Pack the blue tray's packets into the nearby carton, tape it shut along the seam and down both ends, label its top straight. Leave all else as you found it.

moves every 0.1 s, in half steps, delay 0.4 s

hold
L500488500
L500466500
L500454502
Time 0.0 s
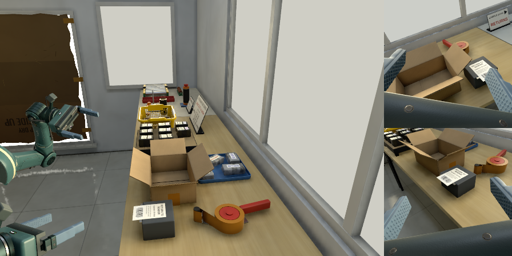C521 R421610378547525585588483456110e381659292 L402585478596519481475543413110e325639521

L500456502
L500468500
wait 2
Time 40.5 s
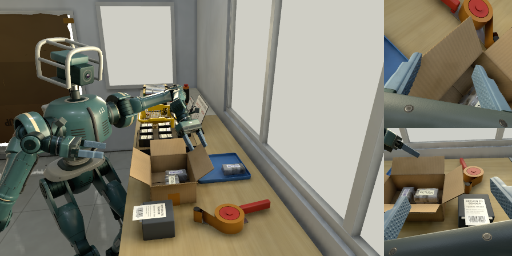C521 R422600454595525521525483405110e331649427 L508623510545572446432488427071e475588614

L558526535509466512500
L554534535509466512500
L550538531509464510500e511492473
L548542531509464510500e512494469
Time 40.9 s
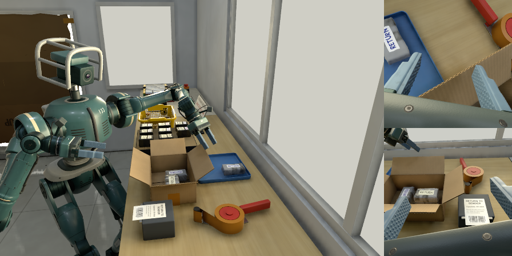C521 R422600454595525521525483405110e331649427 L521626518551578464455488411071e477587610

L546546530509464510500e512498469
L540552528509464510500
L535552526509466510500
L533550524507466510500
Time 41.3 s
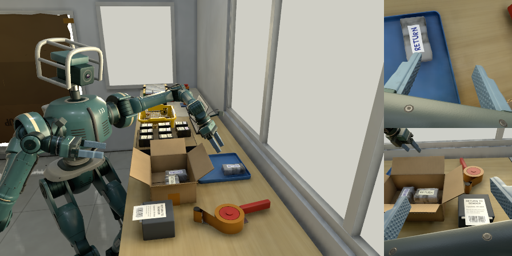C521 R422600454595525521525483405110e331649427 L533634525550585483481491402071e479586605

L527544521506470508500
L521534515506478506500
L510518507
L504506502500498502500
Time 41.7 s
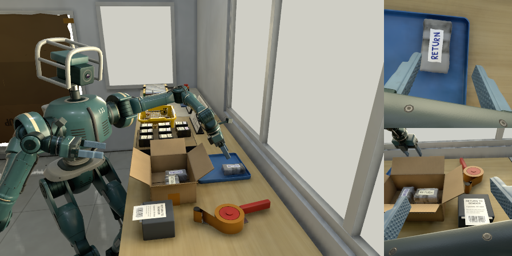C521 R422600454595525521525483405110e331649427 L541646531545589501508497400071e483587597

L500500500
hold
L500502500500500500506
L504518504500504500500
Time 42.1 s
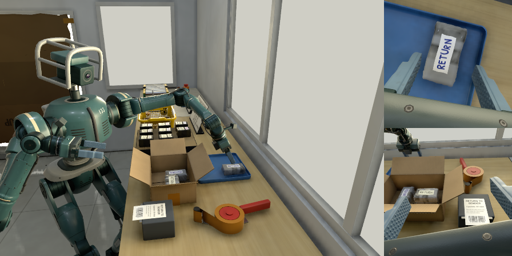C521 R422600454595525521525483405110e331649427 L544650533542591508518500402071e484589592

L508538508500508500500
L512546507500508500500
L512546505500506500500
L510540503
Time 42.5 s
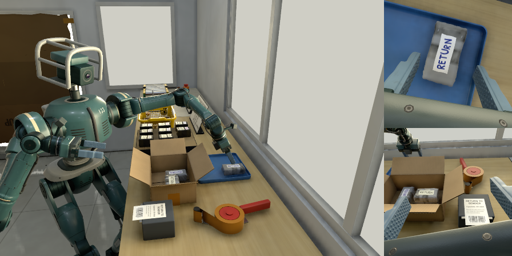C521 R422600454595525521525483405110e331649427 L544652533542591507517500401077e484589593

L510534501
L510532499e501506490
L510528501e503506488
L506516502e502504494
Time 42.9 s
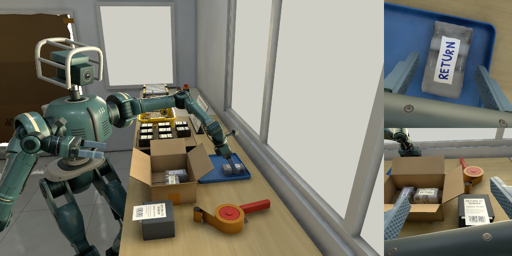C521 R422600454595525521525483405110e331649427 L547662534542591505513500401077e484593592

hold
hold
hold
L500500500500500500497
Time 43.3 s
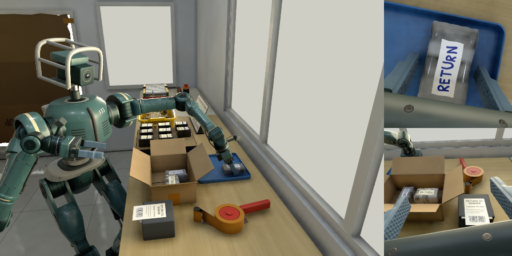C521 R422600454595525521525483405110e331649427 L548667534542591505513500401077e485595590

hold
L500500500500500500497
hold
L500500500500500500497
hold
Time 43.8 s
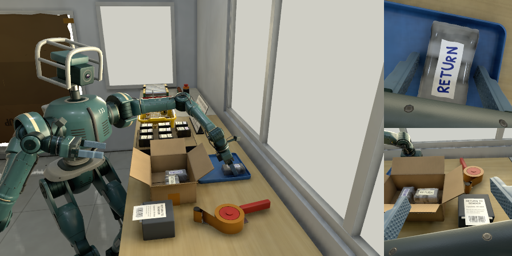C521 R422600454595525521525483405110e331649427 L548667534542591505513500401074e485595590

L500500500500500500497
hold
L500500500500500500497
hold
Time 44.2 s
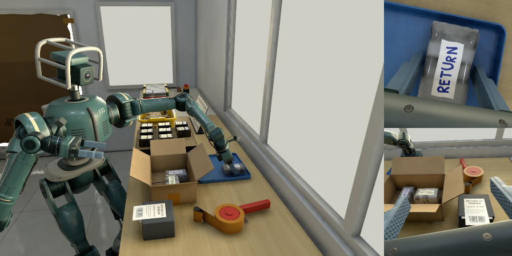C521 R422600454595525521525483405110e331649427 L548667534542591505513500401068e485595590

L500500500500500500497
hold
L500500500500500500497
hold
